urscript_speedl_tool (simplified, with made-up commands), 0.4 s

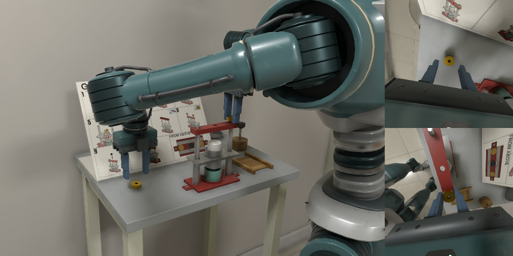R 123 282 944, -1 100 0, -53 0 84, 28. L -141 422 858, 0 100 1, 80 0 59, 48. Base. Camera 473, 1 32 95, 100 -3 0

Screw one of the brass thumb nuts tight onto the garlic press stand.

right: speedl(in_tool([0.001, -0.002, 0.001, -0.01, -0.01, 2.06]), a=5)
right: rq_move(255)
left: speedl(in_tool([0.000, 0.000, 0.000, 0.00, 0.00, 0.00]), a=5)
left: rq_move(143)
set_base([0.000, 0.000, 0.000])
